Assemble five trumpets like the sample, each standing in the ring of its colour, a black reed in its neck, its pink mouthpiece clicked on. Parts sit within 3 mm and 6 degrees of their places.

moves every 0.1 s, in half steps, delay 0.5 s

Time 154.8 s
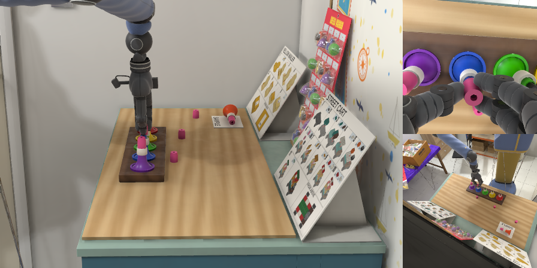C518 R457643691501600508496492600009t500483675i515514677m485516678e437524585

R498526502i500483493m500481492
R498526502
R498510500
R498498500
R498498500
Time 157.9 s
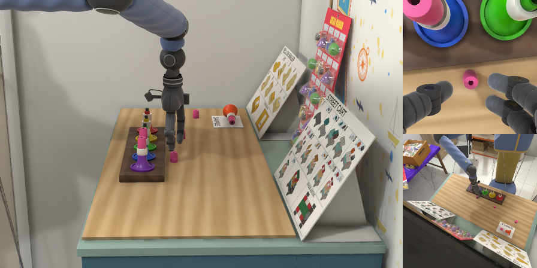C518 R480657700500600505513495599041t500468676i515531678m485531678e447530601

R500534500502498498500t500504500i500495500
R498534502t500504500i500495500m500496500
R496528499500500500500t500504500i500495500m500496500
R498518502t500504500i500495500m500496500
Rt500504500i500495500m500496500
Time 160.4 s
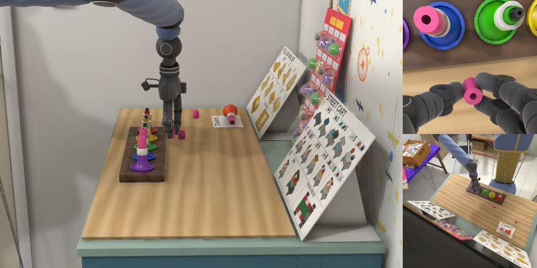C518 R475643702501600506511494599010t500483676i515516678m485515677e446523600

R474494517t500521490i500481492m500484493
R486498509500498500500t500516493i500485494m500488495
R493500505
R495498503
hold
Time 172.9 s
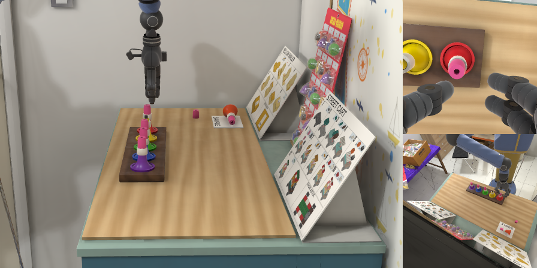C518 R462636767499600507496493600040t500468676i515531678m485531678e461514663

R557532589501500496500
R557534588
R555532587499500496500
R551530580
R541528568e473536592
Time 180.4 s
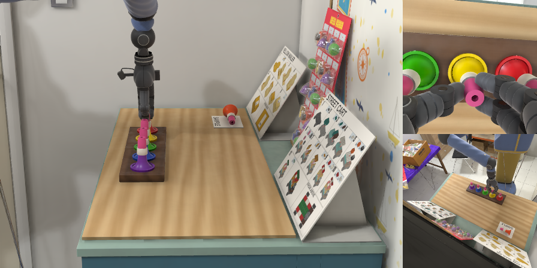C518 R456646735500600509496491600009t500484675i515515677m485516677e457520628

R498496502t500499500i500501500m500501500
Rt500498500i500502500m500502500
R498494502t500497500i500504500m500504500
R498490502t500492500i500510500m500508500
R498480502t500481501i500519500m500518500
R498468502498500500500t500480501i500520500m500519500e496480497
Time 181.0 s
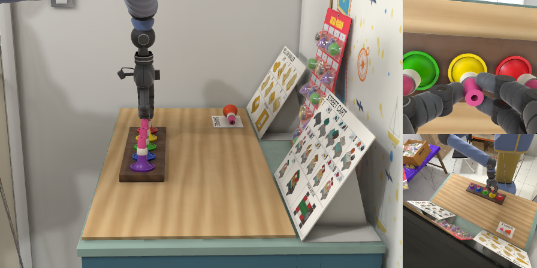C518 R456645735500600509496491600013t500482675i515517678m485518678e456520628

R500452500t500486501e494470501
R504438499498500500500i500506500e491462496
R513426495496500501500e489456496
R525420489494500501500e487450495
R531418488492500500500
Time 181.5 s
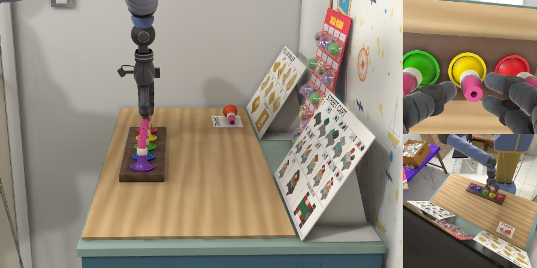C518 R456642735500600509496491600047t500464676i515534678m485534678e456517627

R531418486492500500500e485448501
R527426489494500501500e480430508
R524438491494500501500e479428512
R520452492494500499500e486454509
R516468493496500499500e491478502
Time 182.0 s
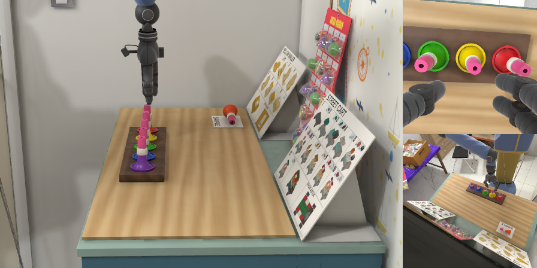C518 R461623733500600505496495600059t500458676i515540678m485540678e453504626

R509482496e498494502
hold
hold
hold
hold
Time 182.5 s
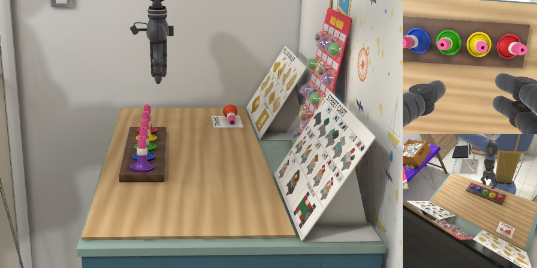C518 R468608730500600500496500600059t500458676i515540678m485541678e448489628

hold
hold
hold
hold
hold
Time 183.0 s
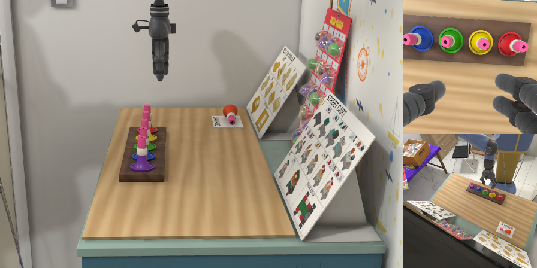C518 R469608729500600500496500600059t500458676i515540678m485541678e448489628

hold
hold
hold
hold
hold
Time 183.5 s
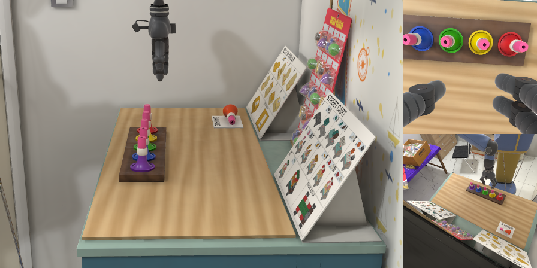C518 R469608729500600500496500600059t500458676i515540678m485541678e448489628

done
